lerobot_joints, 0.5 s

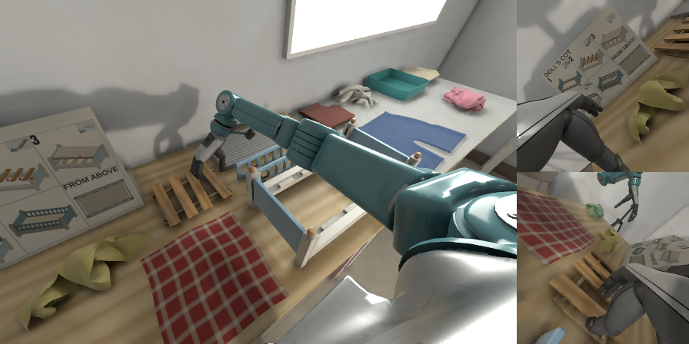R joints 77 21 -53 39 91 -84 -83, 615 -190 830, 0 0 -100, -3 100 0, 48, tips 15 15 124, 21 78 125, 4 78 125. L joints 32 56 -14 130 46 -90 40, 472 311 920, 0 0 -100, -100 0 0, 96, tips 15 12 123, 21 -106 124, 4 -106 125. Torso joints 248. Base. Head -35 46. Camera 158 -47 1303, 57 -40 -72, -58 -81 0
{"right_j1.pos": 76.5, "right_j2.pos": 20.8, "right_j3.pos": -52.7, "right_j4.pos": 39.3, "right_j5.pos": 91.4, "right_j6.pos": -84.0, "right_j7.pos": -82.7, "right_grip.pos": 50, "right_thumb_x.pos": 14.7, "right_thumb_y.pos": 15.4, "right_thumb_z.pos": 124.0, "right_index_x.pos": 21.0, "right_index_y.pos": 77.7, "right_index_z.pos": 125.1, "right_middle_x.pos": 4.2, "right_middle_y.pos": 78.5, "right_middle_z.pos": 124.8, "left_j1.pos": 31.7, "left_j2.pos": 56.4, "left_j3.pos": -13.8, "left_j4.pos": 130.0, "left_j5.pos": 45.7, "left_j6.pos": -89.9, "left_j7.pos": 39.6, "left_grip.pos": 100, "left_thumb_x.pos": 15.1, "left_thumb_y.pos": 11.9, "left_thumb_z.pos": 123.1, "left_index_x.pos": 21.2, "left_index_y.pos": -105.6, "left_index_z.pos": 124.3, "left_middle_x.pos": 4.1, "left_middle_y.pos": -106.2, "left_middle_z.pos": 125.3, "t1.pos": 247.6, "forward.pos": 0.0, "left.pos": 0.0, "turn_left.pos": 0.0, "pan.pos": -35.5, "tilt.pos": 45.8}

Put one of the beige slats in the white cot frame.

{"right_j1.pos": 75.9, "right_j2.pos": 19.8, "right_j3.pos": -52.6, "right_j4.pos": 36.8, "right_j5.pos": 91.0, "right_j6.pos": -83.0, "right_j7.pos": -84.8, "right_grip.pos": 50, "right_thumb_x.pos": 14.9, "right_thumb_y.pos": 14.9, "right_thumb_z.pos": 124.1, "right_index_x.pos": 21.0, "right_index_y.pos": 78.0, "right_index_z.pos": 125.1, "right_middle_x.pos": 4.2, "right_middle_y.pos": 78.7, "right_middle_z.pos": 124.8, "left_j1.pos": 31.7, "left_j2.pos": 56.4, "left_j3.pos": -13.8, "left_j4.pos": 130.1, "left_j5.pos": 45.7, "left_j6.pos": -89.9, "left_j7.pos": 39.6, "left_grip.pos": 100, "left_thumb_x.pos": 15.1, "left_thumb_y.pos": 11.9, "left_thumb_z.pos": 123.1, "left_index_x.pos": 21.2, "left_index_y.pos": -105.6, "left_index_z.pos": 124.3, "left_middle_x.pos": 4.1, "left_middle_y.pos": -106.2, "left_middle_z.pos": 125.3, "t1.pos": 247.6, "forward.pos": 0.0, "left.pos": 0.0, "turn_left.pos": 0.0, "pan.pos": -35.5, "tilt.pos": 45.8}
